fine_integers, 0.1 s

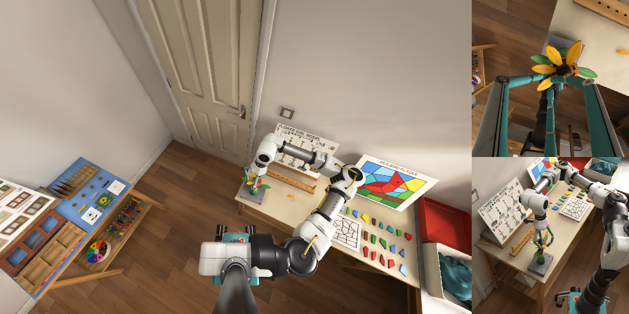R 378 -90 287, -10 13 -99, -56 -82 -6, 24, tips 0 -24 199, 6 4 196, -21 12 200. Base. Camera 51 -7 1156, 49 1 -87, 2 -100 0
37833,-9016,28721,-29010,8892,2013,2376,0,-2399,19945,600,374,19594,-2050,1205,19953,0,0,0

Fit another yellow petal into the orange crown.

37836,-9024,29518,-29010,8893,2015,2407,0,-2416,19942,611,376,19600,-1985,1147,19943,3,7,1
